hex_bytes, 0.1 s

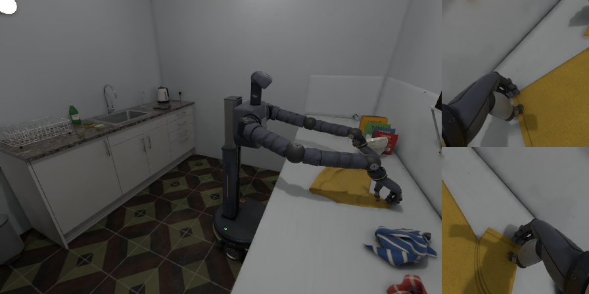R 756 617 756, 2 100 -1, 98 -3 -19, 24, tips 15 27 124, 21 66 125, 4 66 125, -12 67 121, -27 69 109. L 875 617 1041, 2 100 -1, -80 2 60, 24, tips 15 -28 124, 21 -66 126, 4 -67 125, -13 -67 121, -28 -69 109. Base. Camera 1525, -1 41 91, 100 1 0

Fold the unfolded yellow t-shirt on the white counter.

805805816800800800BFB8008008008008008008008008008008008008008008007FF7EF81B800800800C0B800800800800800800800800800800800800800800800800800800
